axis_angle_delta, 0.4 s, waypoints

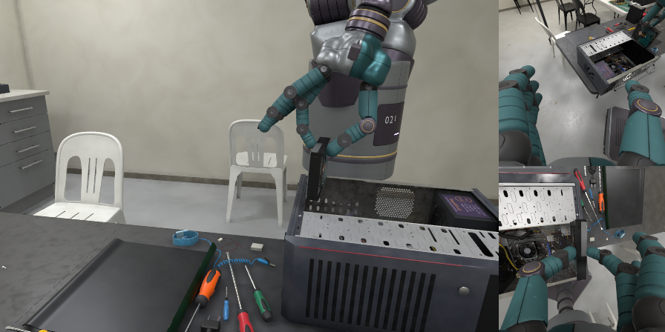R 341 -524 302, -7 -34 -94, -78 -57 27, 21, tips 0 -27 231, 37 124 232, 0 22 232, -37 138 227. L 622 -3 386, 20 -82 -54, -97 -23 -1, 202, tips 0 120 232, 37 -117 234, 0 -117 234, -37 -117 234. Camera 852 -1088 489, -77 56 -31, 58 81 2

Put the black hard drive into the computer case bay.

right position: 0.9 1.7 -0.2; rotation: 0.91 -0.28 0.31 0.7; gripper: 0.6; thumb: 0.0 1.7 -0.7; index: 0.0 0.1 0.0; middle: 0.0 -2.1 -0.8; ring: 0.0 0.4 -0.3
left position: 0.0 0.0 0.0; rotation: -0.75 -0.58 -0.31 0.1
